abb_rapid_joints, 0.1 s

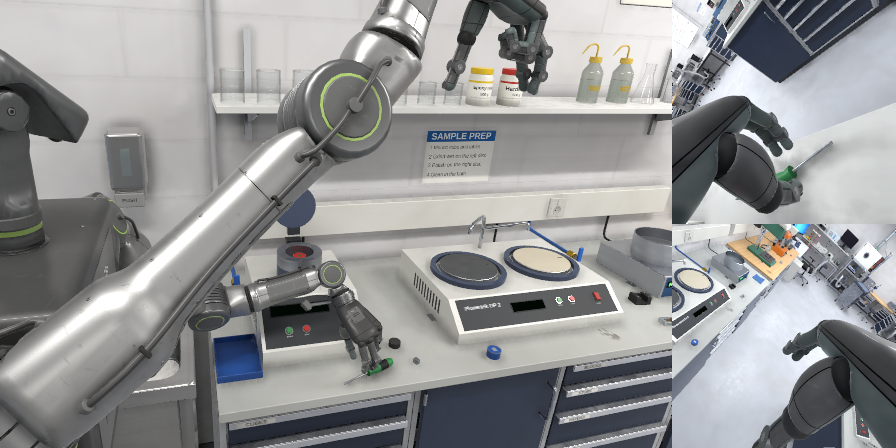R joints 125 8 27 14 -111 25, 710 42 827, 0 -1 -100, 100 1 0, 114, tips 18 -13 147, 28 124 148, 8 125 149, -12 48 79, -25 47 71. L joints 25 32 78 62 -80 -72, 678 398 55, 20 7 -98, -35 94 0, 42, tips 18 -26 148, 28 -85 149, 8 -86 149, -12 -48 79, -25 -47 71. Torso joints 914. Camera 263 -644 902, 28 88 -38, 96 -28 5
T_ROB_R: MoveAbsJ [125.3,7.6,27.3,14.1,-111.3,25.0], vmax, fine, tool0;
T_ROB_R: g_MoveTo 114.2;
T_ROB_R: Set_thumb [18.0,-12.9,146.9];
T_ROB_R: Set_index [28.0,124.2,148.4];
T_ROB_R: Set_middle [7.7,124.7,149.1];
T_ROB_R: Set_ring [-11.8,47.8,78.8];
T_ROB_R: Set_little [-25.5,46.8,71.3];
T_ROB_L: MoveAbsJ [25.1,32.5,77.9,62.3,-79.6,-72.1], vmax, fine, tool0;
T_ROB_L: g_MoveTo 41.8;
T_ROB_L: Set_thumb [17.9,-25.9,148.2];
T_ROB_L: Set_index [28.1,-85.3,149.1];
T_ROB_L: Set_middle [7.6,-85.7,148.9];
T_ROB_L: Set_ring [-11.7,-47.7,78.8];
T_ROB_L: Set_little [-25.4,-46.6,71.2];
Set_torso [914.3];

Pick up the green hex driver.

T_ROB_R: MoveAbsJ [125.3,7.6,27.2,14.1,-111.3,25.0], vmax, fine, tool0;
T_ROB_R: Set_thumb [17.7,-12.6,147.0];
T_ROB_R: Set_ring [-11.8,47.9,78.7];
T_ROB_R: Set_little [-25.1,46.1,72.0];
T_ROB_L: MoveAbsJ [27.1,32.2,74.2,62.6,-79.6,-74.4], vmax, fine, tool0;
T_ROB_L: g_MoveTo 41.9;
T_ROB_L: Set_thumb [18.0,-25.7,148.2];
T_ROB_L: Set_ring [-11.8,-47.7,78.4];
T_ROB_L: Set_little [-25.1,-46.5,71.5];
